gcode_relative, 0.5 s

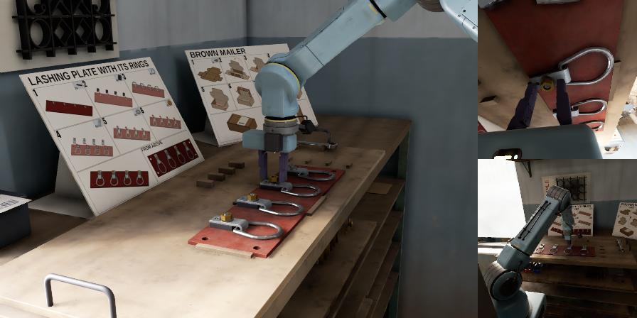R 619 -153 869, 0 0 -100, -100 8 0, 32. Base. Camera 256 816 1187, 41 -87 -26, -91 -42 -2

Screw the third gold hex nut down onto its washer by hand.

G91 G1 X8.6 Y-7.3 Z-0.4 A-0.3 B0.3 C51.7 S32.1
